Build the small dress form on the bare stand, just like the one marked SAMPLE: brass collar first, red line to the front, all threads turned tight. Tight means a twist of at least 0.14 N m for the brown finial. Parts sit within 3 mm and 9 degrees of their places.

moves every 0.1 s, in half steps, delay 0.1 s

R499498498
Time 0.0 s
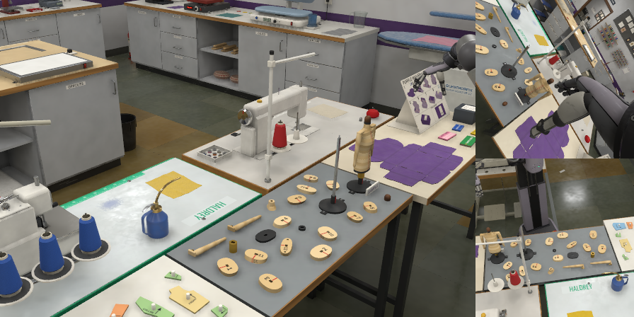C526 R677641689500600500411500545081t513490603i518589604m503590605r489590602e674589612

Rm500499500
Ri498500500m500484499r500491501
Ri496500500m500463488r500464495
Ri496500500m501453468r502446473
Ri497500500m502464463r502456456
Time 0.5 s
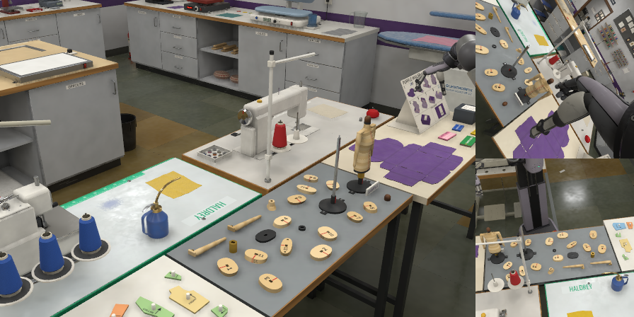C526 R677641689500600499411500545069t513490603i514589604m504553593r489554596e674589612

Rm501484473r502480460
Rm501496488
Rm500498494r500500493
Rt500501500m500500496r500500497
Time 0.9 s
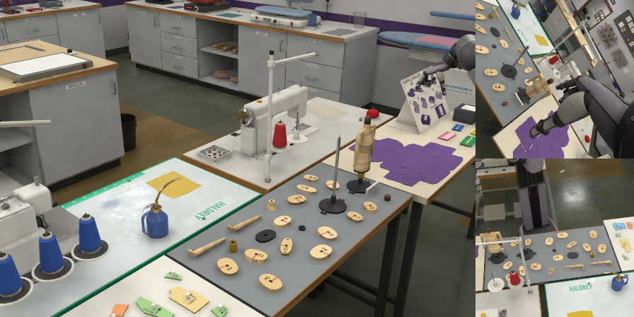C526 R677641689500600499411500545061t513489603i513589604m505537565r491534557e674589612

R488506492t500509501i500492501m500500497
R468516484500498500500i500489501r500500499
R441530473498496501500t500508501i500492501
R414542464496492501500t500506500i500494500
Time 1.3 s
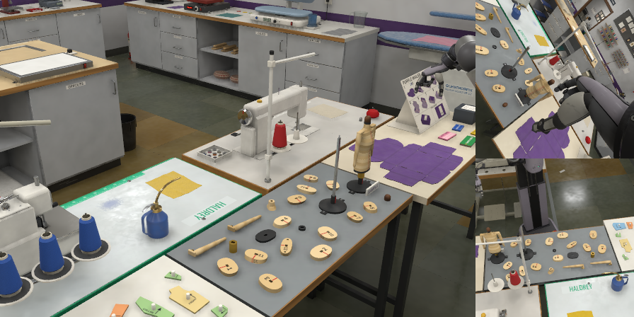C526 R674642688500600499411500545048t513497604i513580605m505537563r491534555e673590611

R395552458494490502500t500506501i500494501
R384558454494490502500t500517500i500482500m500500498r500500498
R382562453494488502500t500506500i500494500m500500499r501500500
R381562451494488502500t501514499i501488499m500500498r500500498
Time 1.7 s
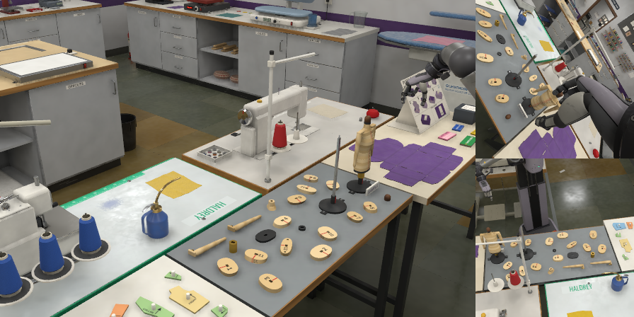C526 R656651681499600496408500540028t513511605i513566606m505537561r492534554e664594605

R381564451494488502500t500492500i500510500m500500501r500500501
R380564449495490504500t500492500
R382564448495490504500
R382562446495490504500
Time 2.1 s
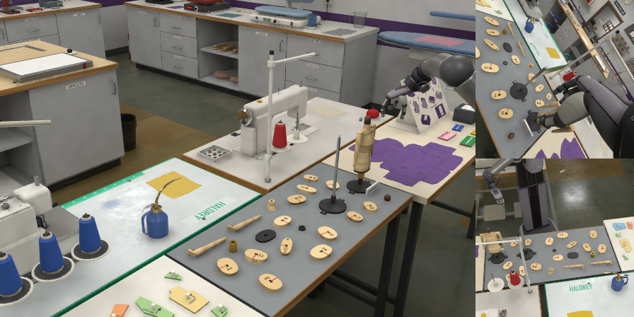C526 R637662674498600493406500534038t513505605i513575606m505537562r492534555e657599601

R382562446494488502500e473526480
R382564446496490501500e488512492
R383564445496490501500e500502504
R383562445497490503500e496506508
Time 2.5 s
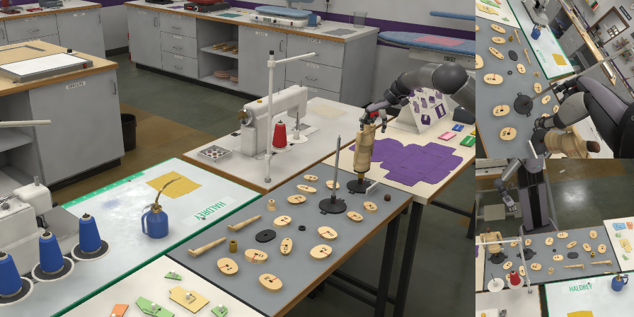C526 R620671667498600491404501529040t513503605i513576606m505537562r492534555e653602598

R385560443499490503500e493514511
R382560442499490503500e484526508
R384562441498490501500e477538507
R385564438498490501500e476544509
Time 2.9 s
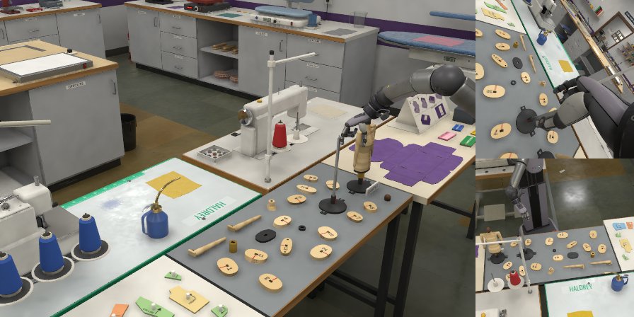C526 R600682658498599489403501523040t513503605i513576606m505537562r492534555e652605600

R387564438501492502500e471552507
R389564439501492502500
R400556444503494501500
R413550449503494501500e475556503
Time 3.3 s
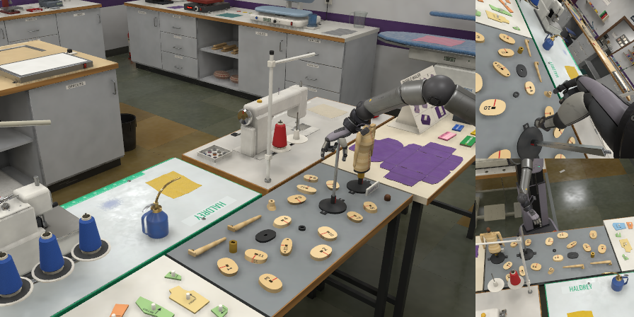C526 R584691650499599489402501519040t513503605i513576606m505537562r492534555e648612601

R433538459e483542506
R453526471
R470516482
R482510487
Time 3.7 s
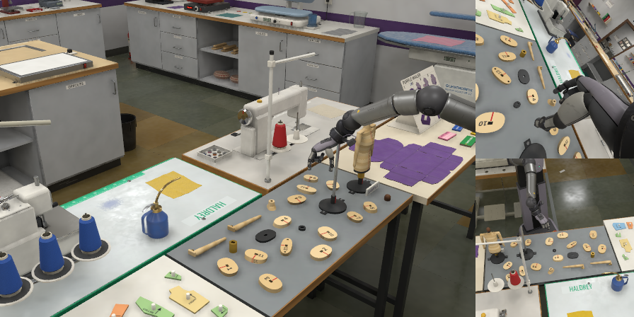C526 R573698644499599490401501517040t513503605i513576606m505537562r492534555e644621601

hold
R496500495
hold
hold
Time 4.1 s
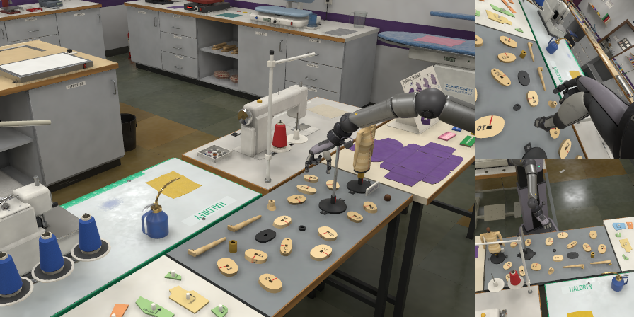C526 R572699644498599490401500517040t513503605i513576606m505537562r492534555e644622601

hold
hold
hold
R503498497
R503496497
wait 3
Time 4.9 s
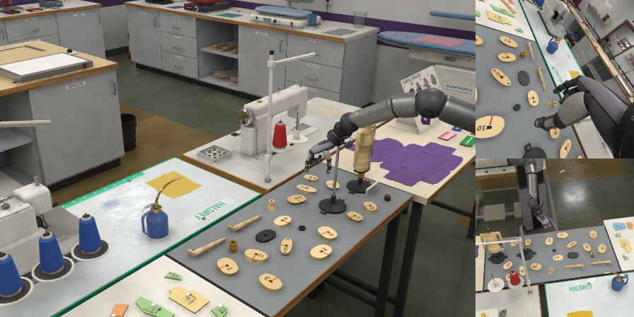C526 R572698643498599490401500517040t513503605i513576606m505537562r492534555e644621601

hold
B502502499
B507508495
B515516491
B522524486
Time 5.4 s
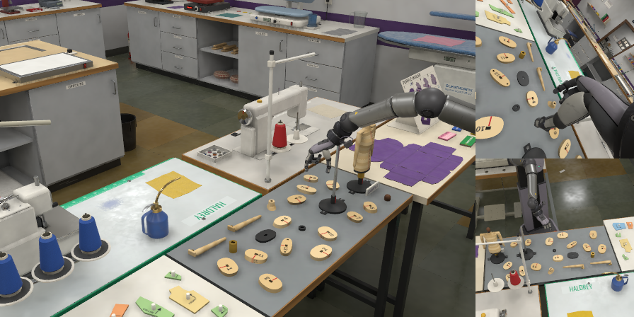C526 R571698644498599490402500518040t513503605i513576606m505537562r492534555e643621601

B529532482
B534538479
B539542476
R499500498 B543546473
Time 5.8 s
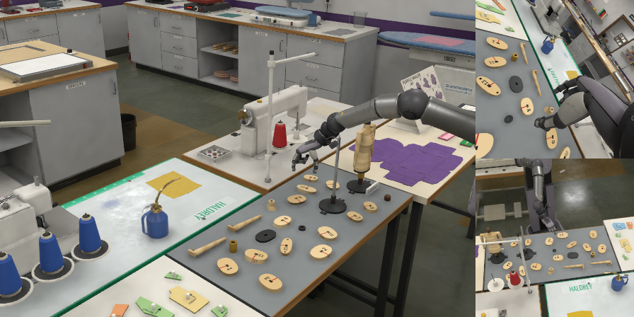C526 R558698644498599490403500523040t513503605i513576606m505537562r492534555e630621597

B546549472
B547550471
B546549471
B544548472
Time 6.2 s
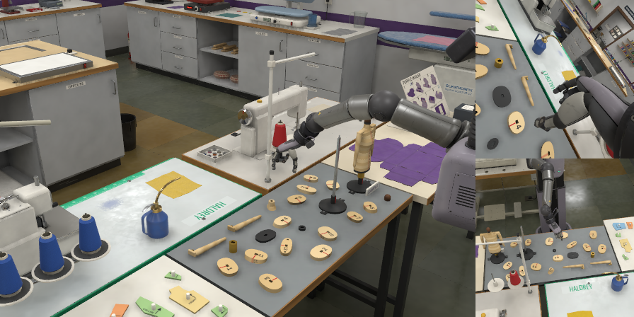C526 R538698647497599490405500532040t513503605i513576606m505537562r492534555e603621594

B542545474
B538541477
B533536480
B527529483
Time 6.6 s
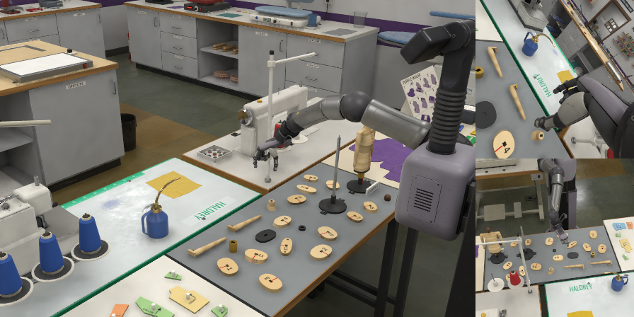C526 R523699651496599490408500539040t513503605i513576606m505537562r492534555e584621593

B520522487
B513514492
B506506496
hold
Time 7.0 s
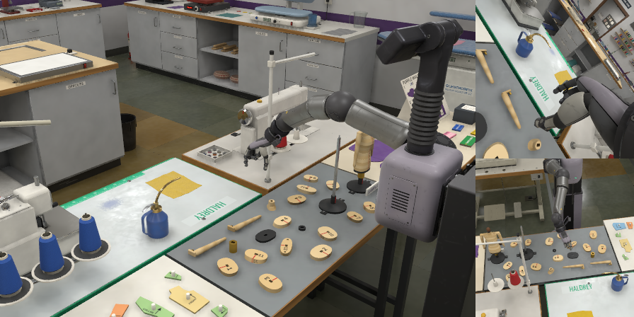C526 R517698653496599491409500541040t513503605i513576606m505537562r492534555e577621593

hold
hold
hold
hold
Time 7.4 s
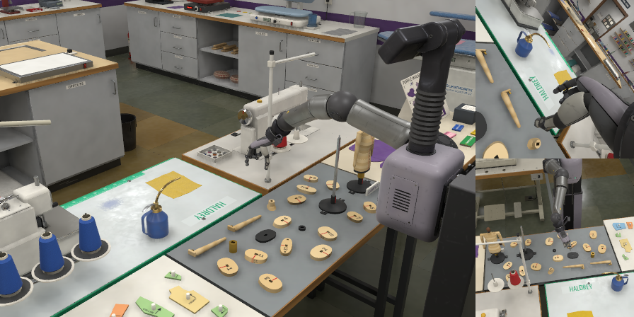C526 R519698653496599490409500542040t513503605i513576606m505537562r492534555e577621593

hold
hold
R501498497
R501506497e500508500
R501522497e500524500
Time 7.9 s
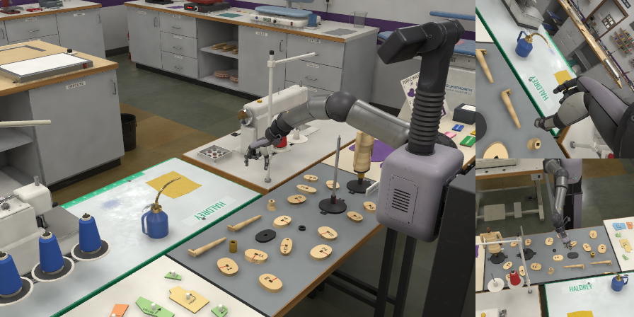C526 R518698653496599490409500542040t513503605i513576606m505537562r492534555e577621593

R501542497e500542500
R501558497e499556503
R499564498e499562503
R499562498e499560503
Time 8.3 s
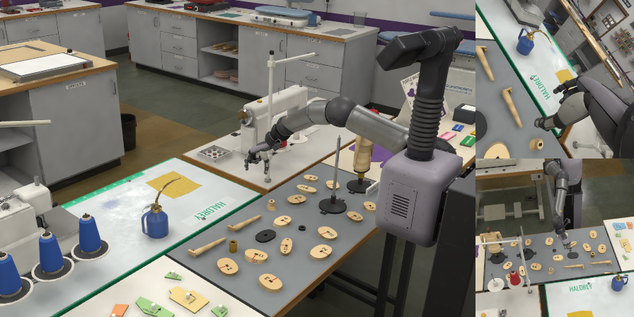C526 R518704653496599490409500541040t513503605i513576606m505537562r492534555e577627593

R499554498e500554500
R501542497e501546497
Re501534497
hold
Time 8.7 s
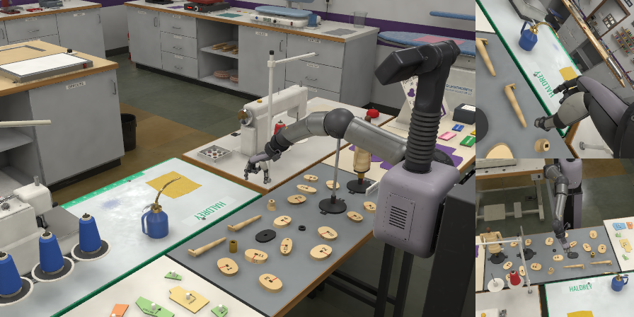C526 R518714653496599490409500542040t513503605i513576606m505537562r492534555e577637594

hold
hold
hold
hold
Re508494510
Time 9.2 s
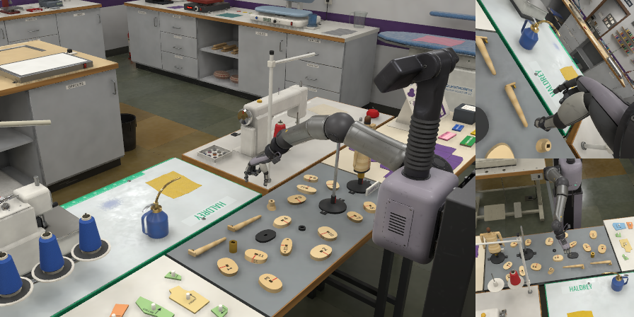C526 R518715653496599490409500542040t513503605i513576606m505537562r492534555e577638593

Re516488520
Re523482528
R500498496t500503500i500498500e526482529
R499506485494506502500t500504500i500497500e522484519
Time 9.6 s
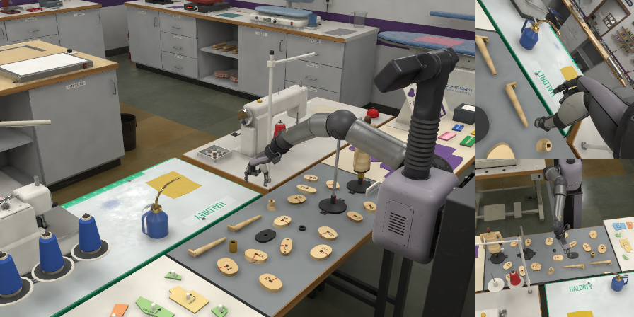C526 R518715653496599490409500542040t513503605i513576606m505537562r492534555e579636595

R500518470489512506500e513488512
R500528455480520510500t500503500i500497500
R503534445475526514500t500503500i500497500
R504538443472530517500i500497500
